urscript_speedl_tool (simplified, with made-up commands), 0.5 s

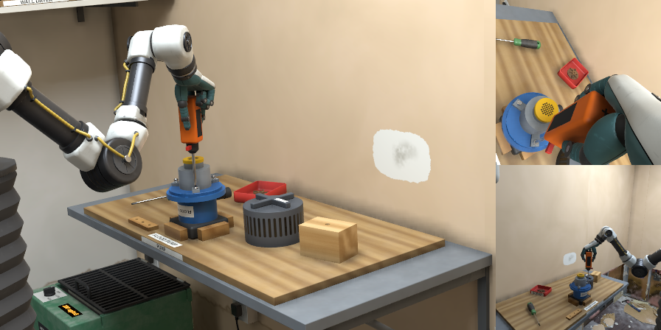R -155 339 1893, -2 100 2, 33 -1 94, 35, tips 15 21 124, 23 71 125, 6 71 125, -10 43 56, -22 42 51. Base. Camera 640, -2 23 97, 100 7 0

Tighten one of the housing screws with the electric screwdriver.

speedl(in_tool([-0.001, -0.001, 0.004, 0.01, 0.00, 0.02]), a=5)
rq_move(202)
set_thumb([0.000, 0.000, 0.000])
set_index([0.000, 0.000, 0.000])
set_middle([0.000, 0.000, 0.000])
set_ring([0.000, 0.000, 0.000])
set_little([0.000, 0.000, 0.000])
set_base([0.000, 0.000, 0.000])
